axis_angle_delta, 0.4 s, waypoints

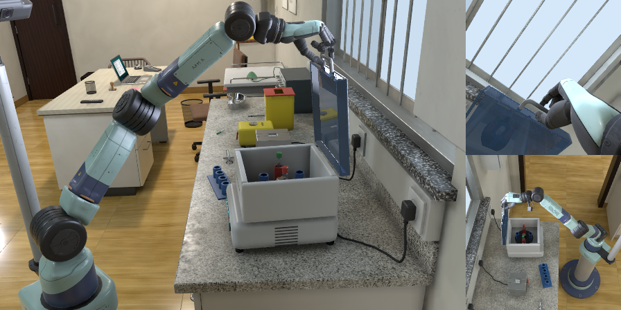R 438 589 475, 39 45 -81, 52 61 59, 3, tips 15 33 125, 16 59 126, 6 44 74, -10 40 66, -21 39 59. Camera 1037 -322 666, -67 64 -38, 70 71 -5

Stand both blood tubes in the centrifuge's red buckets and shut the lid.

position: -0.7 -0.8 -0.1; gripper: 0.0; thumb: 0.0 0.6 -0.1; index: 0.0 -0.5 -0.1; middle: 0.0 -0.1 0.0; ring: 0.0 0.0 -0.1; little: 0.0 0.0 0.0
